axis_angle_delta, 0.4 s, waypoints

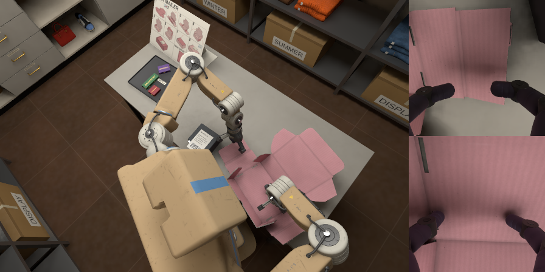R 351 -54 18, 14 0 -99, -4 100 0, 75, tips 0 -48 146, 0 43 145. L 327 237 58, 1 -19 -98, -4 98 -19, 39, tips 0 23 131, 0 -32 131. Base. Camera 85 -104 1125, 11 40 -91, 88 -46 -9

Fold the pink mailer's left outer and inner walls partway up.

right position: -0.1 0.0 -0.8; rotation: 0.04 0.74 -0.67 0.2; gripper: 7.4; thumb: 0.0 0.3 0.0; index: 0.0 0.1 0.2
left position: -0.1 1.4 -4.5; rotation: -1.00 0.03 0.00 4.9; gripper: 4.8; thumb: 0.0 0.9 -0.1; index: 0.0 0.0 0.0
base: 0.0 0.0 0.0
